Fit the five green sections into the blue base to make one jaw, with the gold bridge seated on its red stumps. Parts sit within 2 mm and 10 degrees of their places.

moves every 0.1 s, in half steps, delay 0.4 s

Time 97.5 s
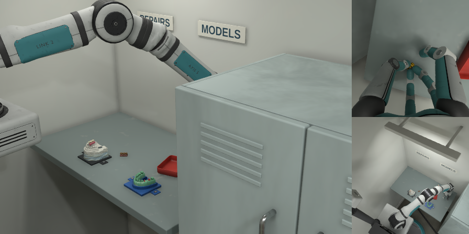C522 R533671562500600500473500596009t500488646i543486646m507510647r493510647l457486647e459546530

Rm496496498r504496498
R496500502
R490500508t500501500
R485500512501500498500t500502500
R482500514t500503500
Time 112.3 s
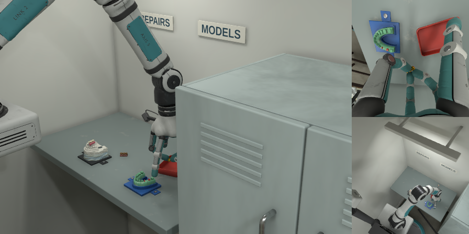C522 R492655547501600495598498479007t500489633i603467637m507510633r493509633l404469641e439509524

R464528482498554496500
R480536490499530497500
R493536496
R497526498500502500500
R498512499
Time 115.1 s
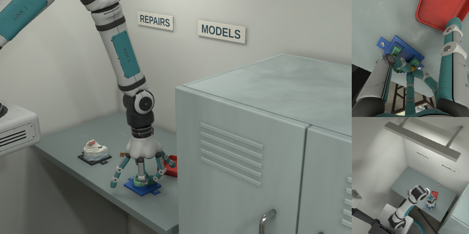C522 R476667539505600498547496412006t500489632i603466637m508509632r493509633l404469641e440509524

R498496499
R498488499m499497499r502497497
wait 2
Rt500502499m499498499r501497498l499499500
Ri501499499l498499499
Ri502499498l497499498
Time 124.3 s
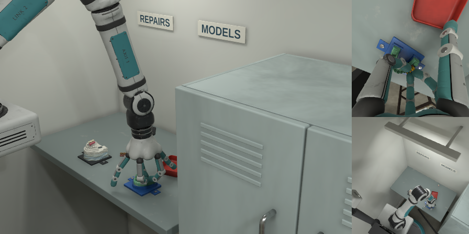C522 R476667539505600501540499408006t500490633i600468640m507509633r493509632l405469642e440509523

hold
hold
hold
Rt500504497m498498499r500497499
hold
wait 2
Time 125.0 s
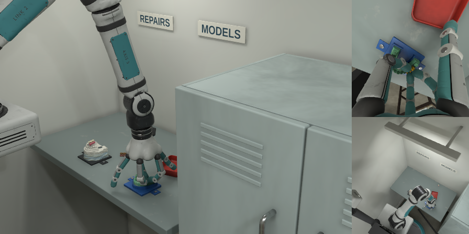C522 R476667539505600501540499408006t500490633i600468640m507509633r493509632l405469642e440509523

hold
R498500499
hold
R499500497
R499500497
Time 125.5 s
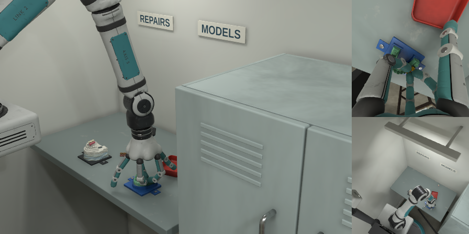C522 R476667539505600501540499408006t500490633i600468640m507510633r493509633l405469642e440509523

hold
hold
hold
Rm499497498r502498498
hold
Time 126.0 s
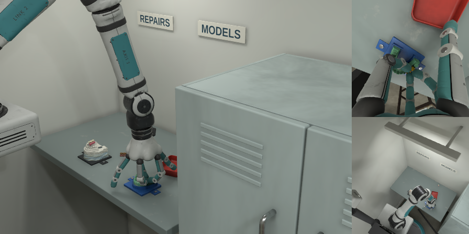C522 R476667539505600501540499408006t500490633i600468640m507510633r493509633l405469642e440510523

hold
Rt500502499i502499499m499499499r501499499
Rt500500501i501500500m499500500r499500500
Rt500499500m500501500
Rr499501500
Rt500498500m501501500
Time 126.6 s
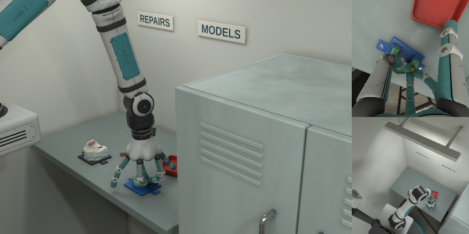C522 R476667539505600501540499408006t500490633i600468640m507510633r493509633l405469642e440510523

Rt500498500m501501500r499502500
Rt500494500m503505500r496505500l499500499
Rt500491500i507498495m505506500r494509500l491497494
Rt500489500i509497493m506508499r493510500l487496491
Rt500489500i506498495m507509499r494509500l487496491
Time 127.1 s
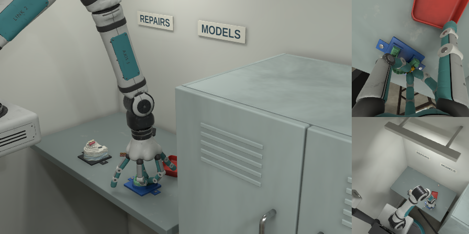C522 R476667539505600501540499408009t500488633i599468641m508511633r492510633l405469642e440510523

Rt500489500i508497493m507509500r494509500l490497493
Rt500488503i507497494m507510504r494509504l493498495
Rt500486506i508497493m506509506r494508506
Rt500487506i507498494m504506505
Rt500490504
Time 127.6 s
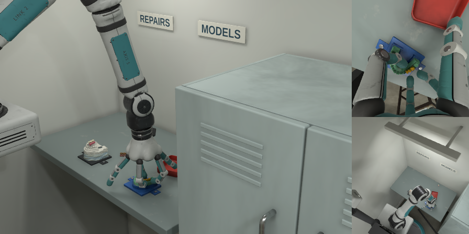C522 R476667539505600501540499408036t500475632i604467637m515521632r484521632l391465633e440510523

Rt500491502
Rt500493500
Rt500496498
Rt500498498
Rt500500499
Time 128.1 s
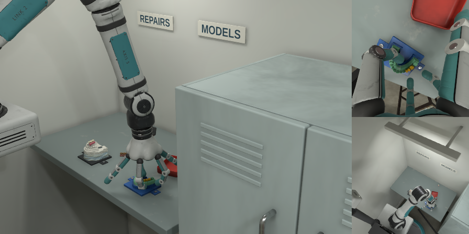C522 R476667539504600502540500408056t500464636i613464630m521530638r478529638l387464630e440509523

R498494499t500500501
R498484499t500500502
R493466496t500501503
R482442491t500502504
R480428490
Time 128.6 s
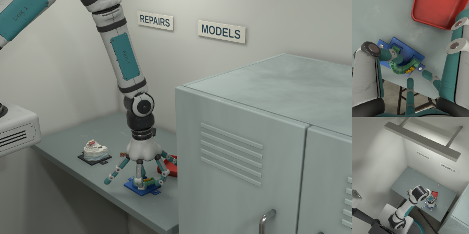C522 R476667539504600501540499408058t500462633i613464629m521530638r478529638l387464630e440510523

R485424493t500501502
R493436496
R497456498
R498478499
R501490498
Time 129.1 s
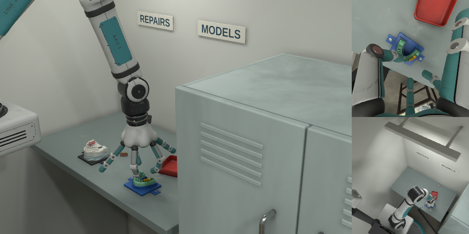C522 R473652538505600501540499408057t500464638i613464629m521530638r478529638l387464630e429498518

hold
hold
R498500499
hold
hold
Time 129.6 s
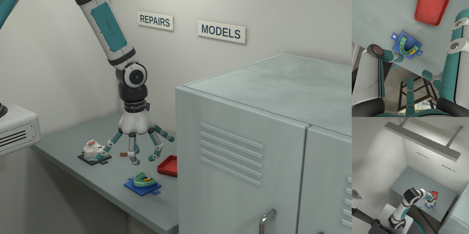C522 R472646538505600501540499408057t500463638i613464629m521530638r478529638l387464630e425494516

hold
hold
hold
hold
hold
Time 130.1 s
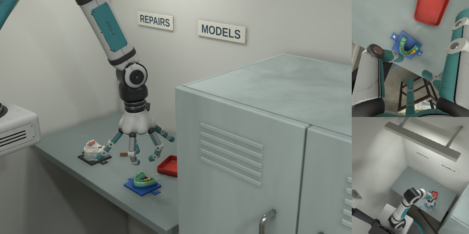C522 R472646538505600501540499408057t500463638i613464629m521530638r478529638l387464630e425495516

hold
hold
hold
hold
hold
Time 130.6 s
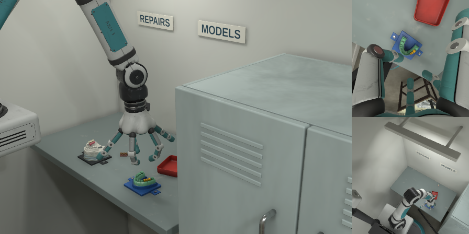C522 R472646538505600501540499408057t500463638i613464629m521530638r478529638l388464630e425495516

done
